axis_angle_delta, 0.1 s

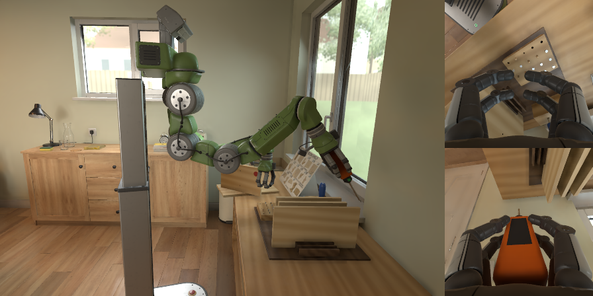R 583 -420 1114, 54 -19 -82, 34 94 0, 28, tips 18 -21 144, 18 23 145, -18 27 146, -18 -24 145. L 512 14 900, 2 -2 -100, 75 66 0, 15, tips 18 16 130, 18 -15 131, -18 -15 130, -18 15 130. Base. Camera -29 -1131 1362, 25 95 -20, 97 -26 1

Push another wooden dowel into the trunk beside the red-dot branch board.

right position: -0.1 0.0 0.1; rotation: -0.34 -0.94 -0.02 0.1; gripper: 1.4; thumb: -0.1 3.5 -1.9; index: 0.4 -4.9 -3.2; middle: 0.4 -5.2 -3.1; ring: 0.4 4.9 -3.1
left position: -0.3 0.3 -2.3; rotation: -0.03 -0.02 -1.00 9.0; gripper: 1.5; thumb: 0.0 -0.1 0.0; index: 0.0 0.0 0.0; middle: 0.0 0.0 0.0; ring: 0.0 0.0 0.0
base: 0.0 0.0 0.0
